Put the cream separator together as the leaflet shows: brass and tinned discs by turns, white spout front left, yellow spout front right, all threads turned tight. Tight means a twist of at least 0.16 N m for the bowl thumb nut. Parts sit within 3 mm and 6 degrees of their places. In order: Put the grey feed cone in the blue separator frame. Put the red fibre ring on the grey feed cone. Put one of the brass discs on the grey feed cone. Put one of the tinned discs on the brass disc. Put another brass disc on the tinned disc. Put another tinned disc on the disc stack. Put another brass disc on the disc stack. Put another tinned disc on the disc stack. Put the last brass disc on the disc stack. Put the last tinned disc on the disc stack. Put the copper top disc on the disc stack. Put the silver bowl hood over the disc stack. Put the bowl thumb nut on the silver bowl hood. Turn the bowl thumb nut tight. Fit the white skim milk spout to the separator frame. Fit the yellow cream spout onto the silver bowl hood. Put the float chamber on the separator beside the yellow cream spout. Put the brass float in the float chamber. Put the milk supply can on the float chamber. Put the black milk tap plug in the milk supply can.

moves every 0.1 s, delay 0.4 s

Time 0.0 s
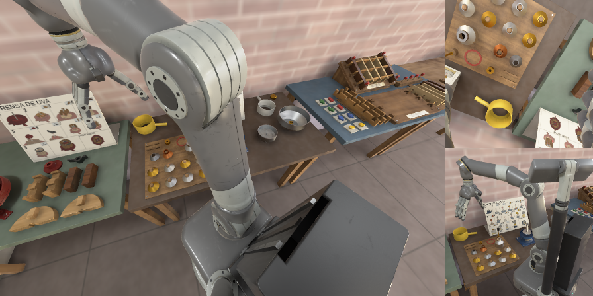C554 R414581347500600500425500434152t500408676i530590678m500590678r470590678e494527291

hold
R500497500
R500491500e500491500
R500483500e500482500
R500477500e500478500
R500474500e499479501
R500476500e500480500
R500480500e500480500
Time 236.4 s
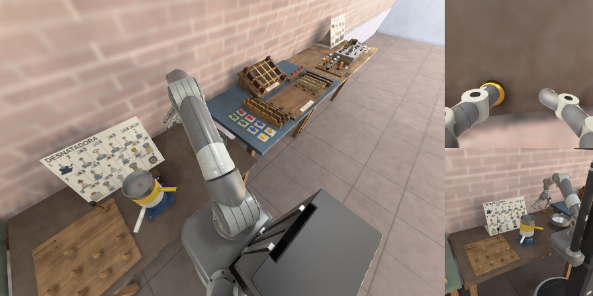C554 R437677436496600497418495443055t500460676i530624657m500539678r470624657e473575351

R500500499
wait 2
R500501504
R501503510
R503508519500501500500
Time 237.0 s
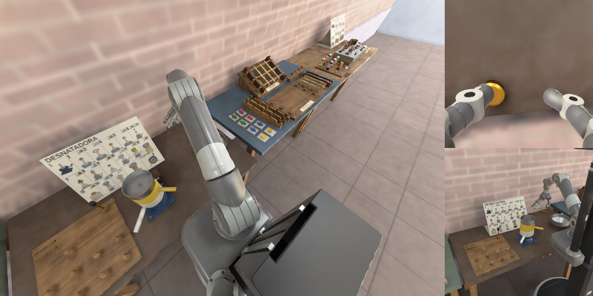C554 R437677436496600497418495444060t500457676i530624657m500540678r470624657e473575351

R505514525500502500500
R506519527500503500500
R505520525
R503515517501501501500
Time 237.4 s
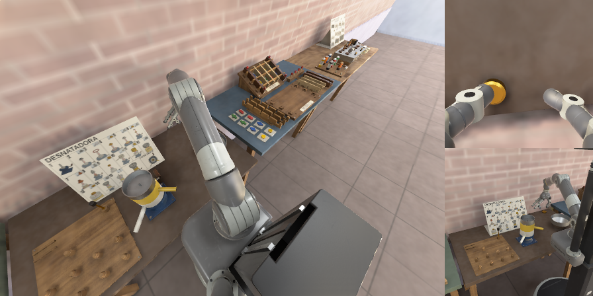C554 R437678439496600497418495444060t500457676i530624657m500541678r470624657e473580354

R502509510
R500503505
R500502502
hold
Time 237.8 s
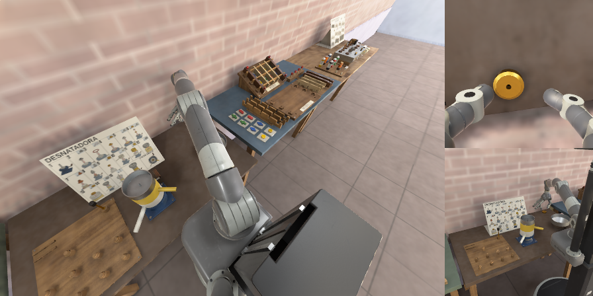C554 R440686450496600496416495446060t500457676i530624657m500541678r470624657e475596361

hold
R501503500
R501509501500501499500
R501516501
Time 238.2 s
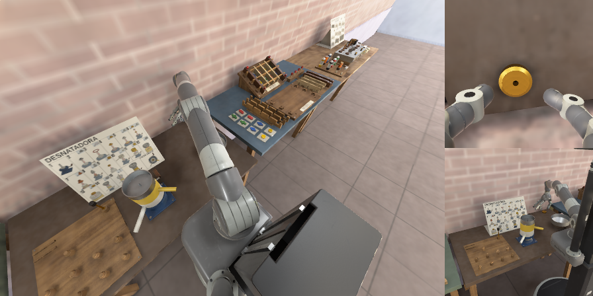C554 R440688452496600497416495447060t500457676i530624657m500541678r470624657e475599362

R500520500500500500500
R500516500
R501511500
R500505500
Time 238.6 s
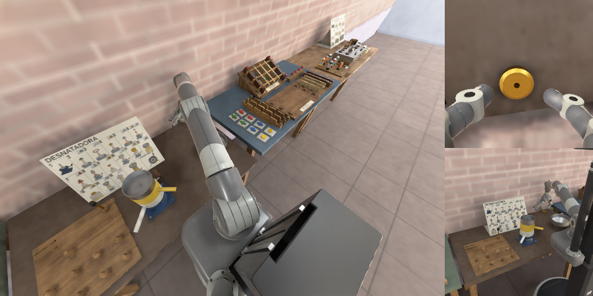C554 R440690452496600497415495447060t500457676i530624657m500541678r470624657e475601363

R500502500
Rt500499500
Rt500504500m500496500
Rt500505500m500495500
